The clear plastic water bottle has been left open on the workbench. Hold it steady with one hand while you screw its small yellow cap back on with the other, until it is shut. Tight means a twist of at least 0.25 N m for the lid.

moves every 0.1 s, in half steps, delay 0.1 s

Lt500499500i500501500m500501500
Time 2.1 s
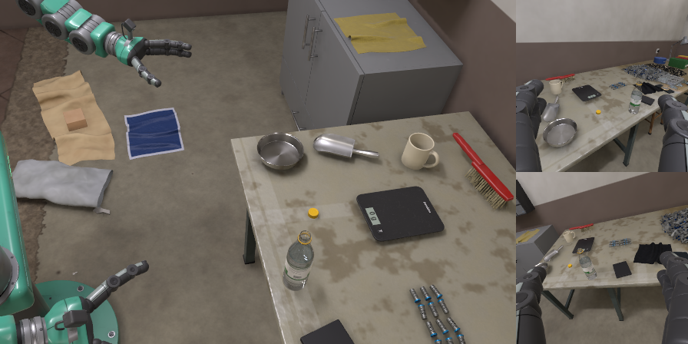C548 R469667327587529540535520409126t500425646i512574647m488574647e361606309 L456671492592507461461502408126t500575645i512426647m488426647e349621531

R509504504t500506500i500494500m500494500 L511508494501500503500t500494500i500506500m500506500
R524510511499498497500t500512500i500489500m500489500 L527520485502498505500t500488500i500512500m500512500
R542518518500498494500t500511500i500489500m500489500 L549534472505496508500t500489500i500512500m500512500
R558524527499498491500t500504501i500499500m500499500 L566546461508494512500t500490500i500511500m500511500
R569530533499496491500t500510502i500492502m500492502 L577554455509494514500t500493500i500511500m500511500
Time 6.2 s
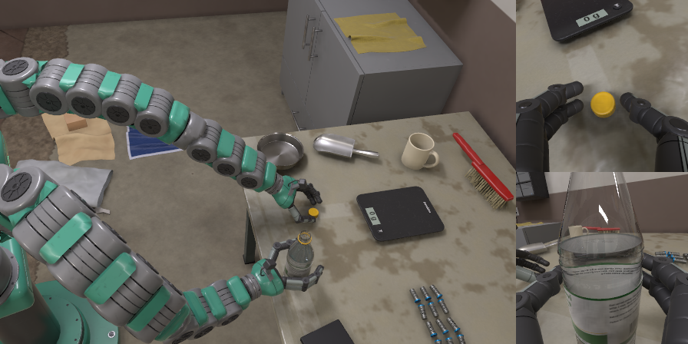C548 R546744401585500553553500415077t500452646i512546647m488546647e466689341 L556762451578563496479519404042t500530645i512471647m488471647e450682458

R520502510 L502508501
hold
hold
Rt500501500i500499500m500499500 Li500501500m500501500
Rt500507500i500494500m500494500 Lt500495501i500507500m500507500
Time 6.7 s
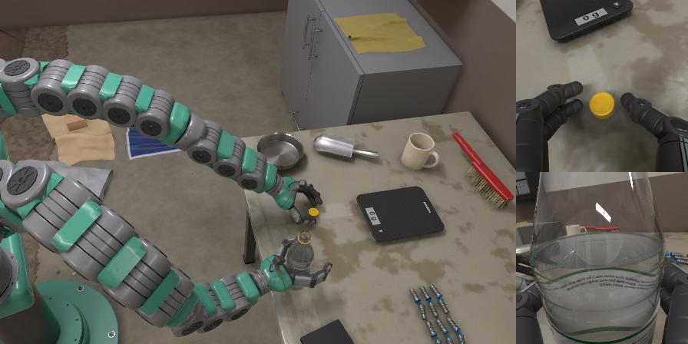C548 R550745403586500552552500414079t500451646i512547647m488547647e469689346 L556763451578563495479519404043t500530645i512470647m488470647e450683458

R501500503t500512500i500488500m500488500 Lt500491501i500505500m500505500
Rt500511500i500488500m500488500 Lt500496500i500505500m500505500
Rt500509500i500488500m500488500 L499504502t500495500i500505500m500505500
Rt500511500i500488500m500488500 Lt500499500i500501500m500501500
Rt500512500i500488500m500488500 Lt500495499i500503499m500503499
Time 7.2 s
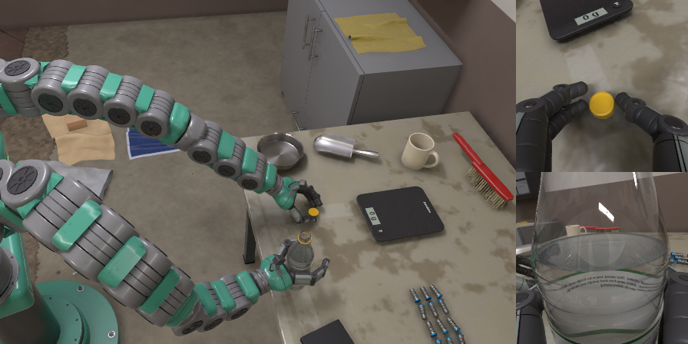C548 R550745404586500552552500414055t500463646i512535647m488535647e469689347 L556763451578563495479519404030t500524645i512477647m488477647e450683458

Rt500512500i500488500m500488500 Lt500490497i500506498m500507498
Rt500513500i500488500m500488500 Lt500485495i500510497m500511497
Rt500502499i500498499m500498499 Lt500490496i500507498m500509497
Rt500504498i500498499m500498499 Lt500495499i500501500m500508498
Rt500507497i500496498m500496498 Lt500499500i500496501m500506499
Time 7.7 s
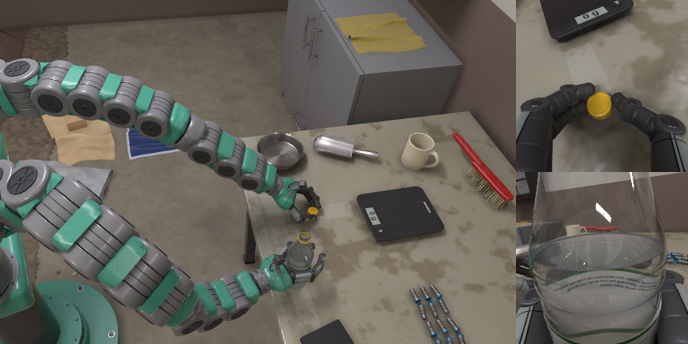C548 R550745404586500552552500414022t500480646i512519647m488519647e469689347 L556763451578563496479519404020t500518644i512485644m488476647e450683458

Rt500514495i500489497m500489497
Lt500499500i500497501
Ri500492498m500492498
Rt500505499i500495499m500495499 L500498500
L498480499t500498499m500507498
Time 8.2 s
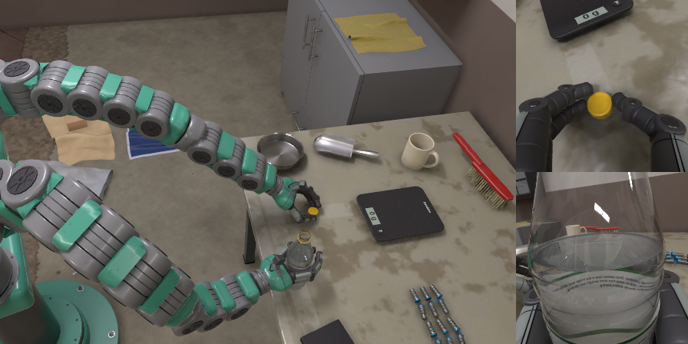C548 R550745404586500552552500414004t500490641i512511644m488511644e469689347 L556763451578563496479519404024t500520645i512482645m488476647e450683458

Ri500497500m500497500 L497458497i500499500m500506498
Rt500505500i500496500m500496500 L493448495500504500500t500498499
Rt500505499 L488450493501508498500m500504499
Ri500496499m500496499 L483458494501512498500t500496499i500501500m500505499e481464527
L481460493501512498500t500495499
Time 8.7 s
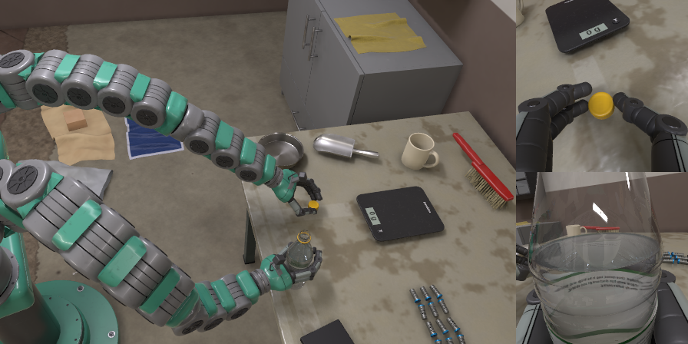C548 R550745404586500552552500414000t500492642i512509644m488509644e469689347 L555753450578562494477520405025t500521645i512481646m488478646e448674459

R500500500t500506499i500495499m500495499 L483460494499512497500t500494498i500502499m500506498
L480464490499514497500t500493498i500503499m500508498
L476470489499514497500
L476472489499514497500t500493498m500509498e465502536
L478470490500516496500t500493498i500502500m500510497e467502536
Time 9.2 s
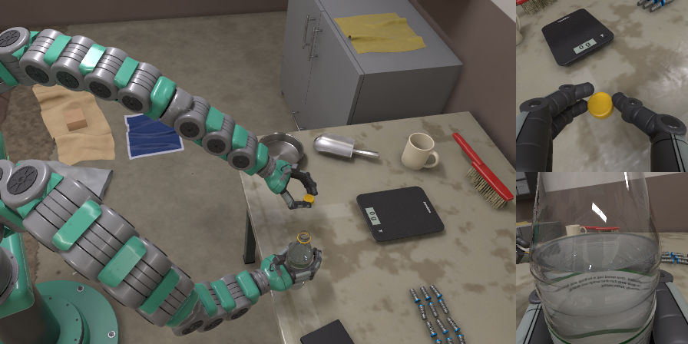C548 R550745404586500552552500414000t500493642i512507644m488507644e469689347 L549744448579560486467521408022t500520645i512483645m488477647e441669466

L479472488500516496500
R500500500 L480478490499512497500t500494498i500501500m500509497
L482484491499510497500t500495499i500499500m500508498
L484484492499510497500t500496499m500507498
L484484492499510497500
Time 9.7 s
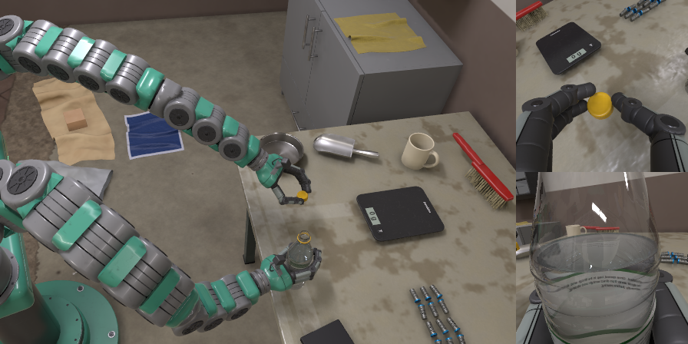C548 R550745404586500552552500414000t500494642i512506644m488506644e469689347 L544737445578558478459523412021t500519645i512485645m488477647e433669472

L483484494499508497500t500496499i500499501e483500517
L485484494499508497500i500499501m500508498e484496513
L483486489500510500500t500498500i500498501m500506499e486492508
L482486491500510500500i500498501m500505499e487482499
L482484491499508497500i500498500e490474488
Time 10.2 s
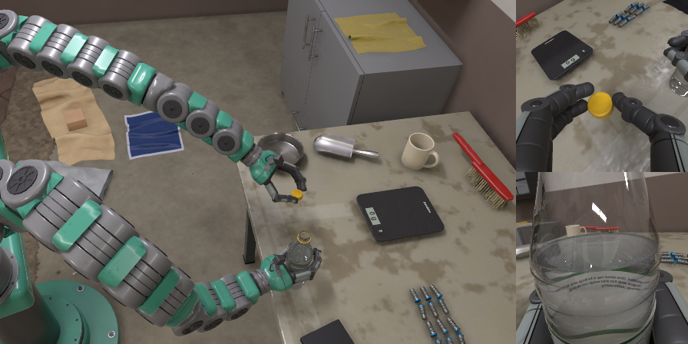C548 R550745404586500552552500414000t500494642i512506644m488506644e469689347 L539733443578557472452524415023t500520645i512483646m488477647e429669476

R499498502 L482486491499508497500e490470481
R497494501499500497500 L482488491501508498500t500497499e491470479
R495492502 L482482491501508498500e492468477
R496492500 L482484491501508498500e492470477
R497490501 L482484491501508498500e492474477
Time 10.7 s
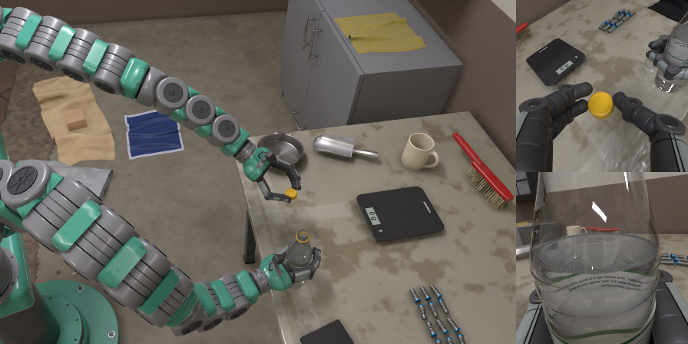C548 R550744404586499552552499414000t500494642i512506644m488506644e469689346 L534729440576555467447525419024t500521646i512481646m488477647e426662472

R497490501500500500500 L483480489501508498500e491474479
R497490501 L480484490501510498500e492478482
R496492500498500499500 L480486490499510497500e492480482
R486490503497500497500 L470474484500514496500e484470475
R469490509497500492500 L450462474500522494500e474458462
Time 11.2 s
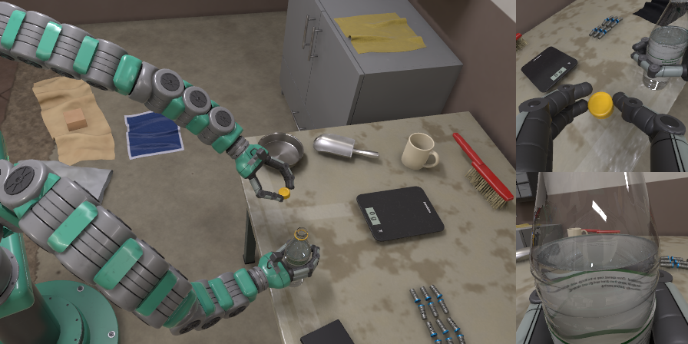C548 R549742404586499552552499414000t500494642i512506644m488506644e468688345 L529725438575553461441526424024t500521646i512481646m488477647e423656467

R456488513496500488500 L437452469503528493500e470448454
R447492516495500485500 L430442460503532493500e476440456
R442496518493500484500 L428442449501536492500e482434463
R444498517493498484500 L432450442501534492500e490438477
R454498514497498486500 L441464441500530496500t500496499m500506499e490454481
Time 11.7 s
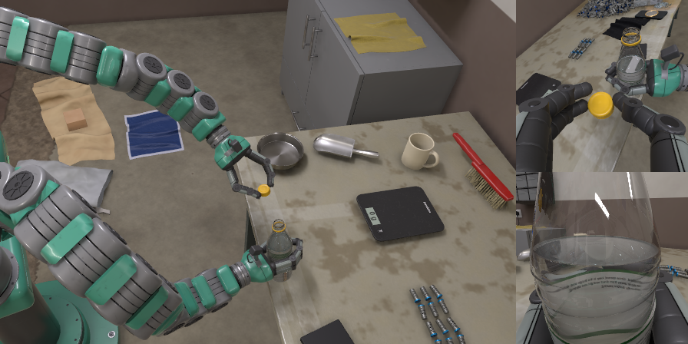C548 R537740408585491551550490414000t500494642i512506644m488506644e463693341 L514712429567548444427533440024t500521646i512481646m488477647e416643456

R465500512497498490500 L461478451501518498500i500501500
R478496507498500493500 L478490462
L489500479t500497499m500505499
R497500501t500505497i500498499m500498499
Li500499500m500504499
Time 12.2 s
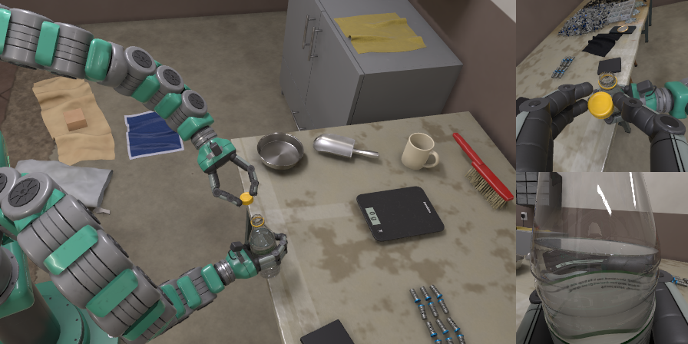C548 R529740410584485552549484415000t500494642i512506644m488506644e461698340 L504706417560547436420535451024t500521646i512482646m488477647e413636449

Lt500498499
hold
R500498500 L500500500t500497499m500505498
L506500490
L512498475
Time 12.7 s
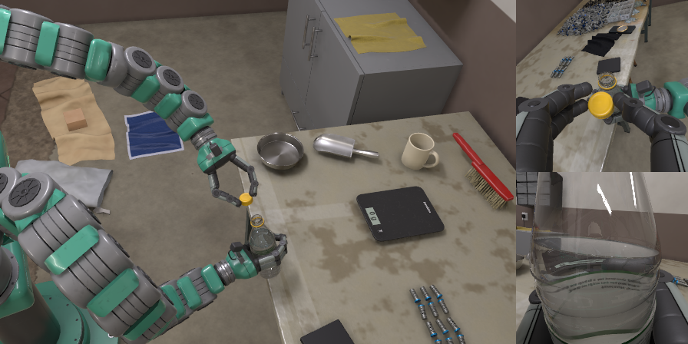C548 R529740410584485552550484415000t500495641i512506643m488506643e461698340 L504707417560547435420535451025t500521646i512481646m488477647e413636450

L517496462m500505499
L519494451
L519496456
L517502468
L510506485
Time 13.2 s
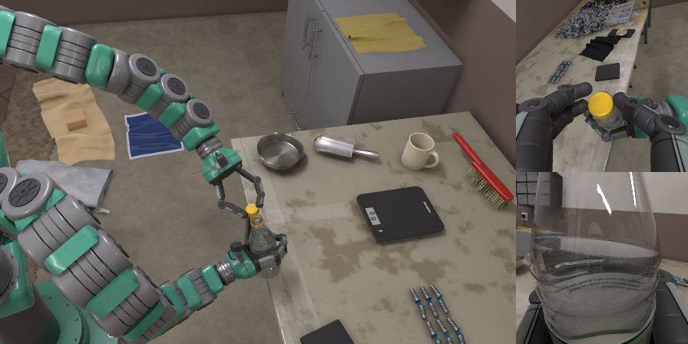C548 R529740410584485552550484415000t500495641i512506643m488506643e461698340 L509706408560547435420535451025t500521646i512481646m488477647e415637446

L505508493
L503510499501500498500
L503512499
L503512499
L502512501
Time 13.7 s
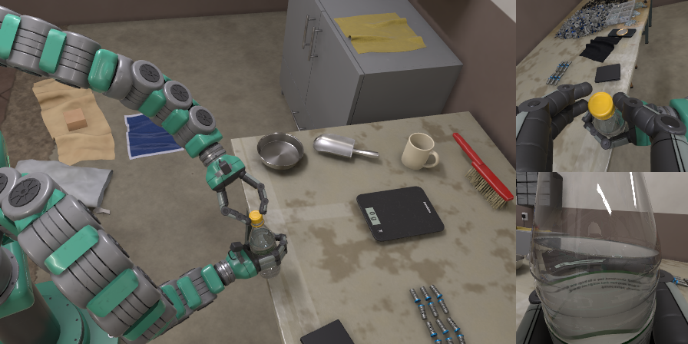C548 R529740410584485552550484415000t500495641i512506643m488506643e461698340 L510708406560547436420535451025t500521646i512481646m488477647e416639446

L502510501
hold
hold
R500498500497500501500 Li500501500
Rt500507497i500495498m500494498 L500504500499498502500t500498500m500502500
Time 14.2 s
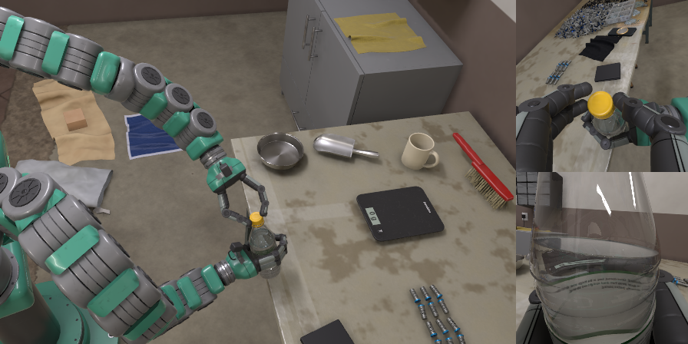C548 R529740410584484552550484415000t500495641i512506643m488507643e461698340 L511710406560547436420535451024t500521645i512481646m488477647e417640446

Rt500508496i500494498 L501502498501494513500t500501500i500499500m500499500
L501500498501486526500i500498500m500499500
L501496496499478536500t500502500i500497500m500498500
L500496496499472542500t500503500i500497500m500498500
L503496499498466544500t500504500i500496500m500496500
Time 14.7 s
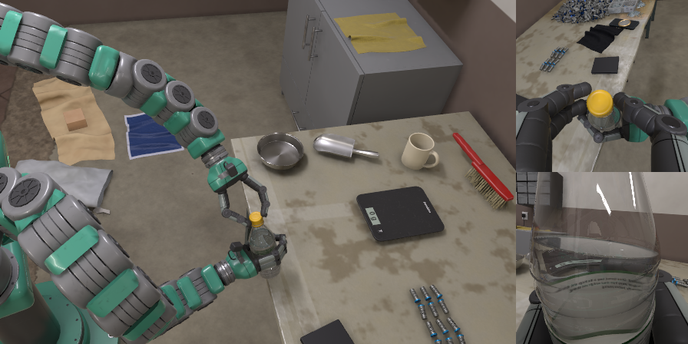C548 R529740410584485552550483415000t500495641i512505643m488505643e461698340 L511710405558556441420522444027t500522646i512480646m488475647e418636445

L501498498497464542500t500508500i500492501m500493500
L501498498495462541500t500507500
L503496499496460539500m500497500e518476492
L503500499498460538500i500497500m500501499e520478488
L503500499502460535500e522488487
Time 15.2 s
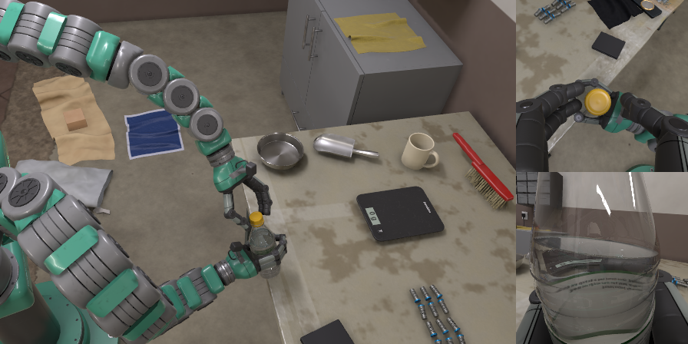C548 R529740410584485552550483415000t500495641i512505643m488505643e461698340 L511710405549575455439493421043t500530646i512472647m488468647e421628443

L503500499502456535500e523496485
L500502500503450537500e527500480
R500498500 L504498500503446536500e532504478
L503502503504442534500e535518477
L504502501504436534500e537532476
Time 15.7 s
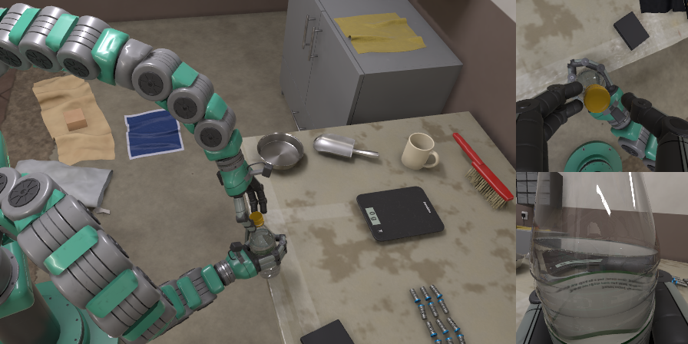C548 R529740410584485552550483415000t500495641i512505643m488505643e461698340 L511710405537589474480480404043t500531646i512470647m488470646e428627439

L504496501503430531500e539540476
L504500500501428526500
L504498500497432518500
L502502501494440510500
L499500502492458503500
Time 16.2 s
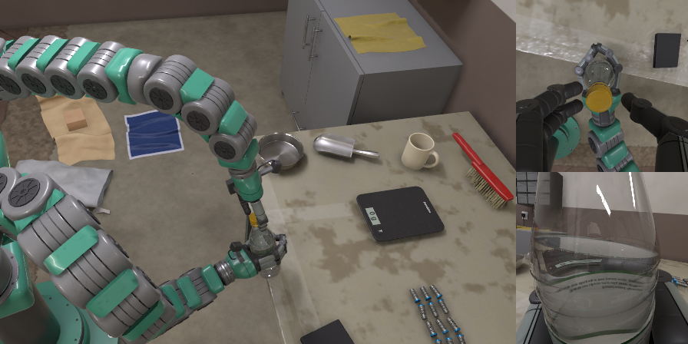C548 R529740410584485552550483415000t500495641i512505643m488505643e461698340 L512710406523597492542483411044t500531646i512470647m488470646e437636433

hold
hold
hold
hold
L500502500t500496500i500503500m500503500
